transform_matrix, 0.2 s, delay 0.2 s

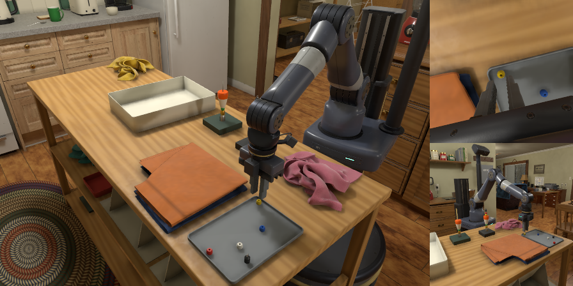R 619 -17 50, -1 0 -100, 18 98 0, 20. Base. Camera 1227 318 621, -67 -53 -52, -62 78 0
matrix: -0.984 0.180 -0.009 0.619 0.180 0.984 -0.001 -0.017 0.008 -0.003 -1.000 0.050; gripper: 0.020
base: 0.000 0.000 0.000

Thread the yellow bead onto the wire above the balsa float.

matrix: -0.984 0.180 -0.008 0.619 0.180 0.984 -0.001 -0.017 0.007 -0.002 -1.000 0.031
